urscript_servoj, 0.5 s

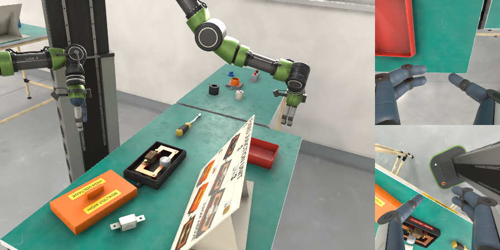R joints -91 -35 124 -38 -101 -75, 149 -95 130, 0 0 -100, -95 30 0, 56, tips 0 -37 145, 12 36 146, -12 36 146. L joints 42 34 45 -41 -72 -93, 474 657 115, 0 1 -100, -48 88 1, 37, tips 0 28 129, 12 -27 131, -12 -26 131. Torso joints 838. Base. Camera 1151 -296 685, -72 48 -49, 53 85 6
servoj([-1.5900, -0.6159, 2.1582, -0.6707, -1.7586, -1.3021]) # right
rq_move(142) # right
set_thumb([0.000, -0.037, 0.145]) # right
set_index([0.012, 0.036, 0.146]) # right
set_middle([-0.012, 0.036, 0.146]) # right
servoj([0.7328, 0.5925, 0.7775, -0.7142, -1.2646, -1.6169]) # left
rq_move(180) # left
set_thumb([0.000, 0.028, 0.129]) # left
set_index([0.012, -0.027, 0.131]) # left
set_middle([-0.012, -0.026, 0.131]) # left
set_torso([0.838])
set_base([0.000, 0.000, 0.0000])

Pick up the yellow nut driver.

servoj([-1.5643, -0.6474, 2.1701, -0.6662, -1.7172, -1.3023]) # right
rq_move(143) # right
set_index([0.012, 0.035, 0.146]) # right
set_middle([-0.012, 0.035, 0.146]) # right
servoj([0.7150, 0.5709, 0.8273, -0.7175, -1.2957, -1.6183]) # left
set_index([0.012, -0.027, 0.130]) # left
set_middle([-0.012, -0.027, 0.131]) # left
set_base([-0.025, 0.056, 0.0751])
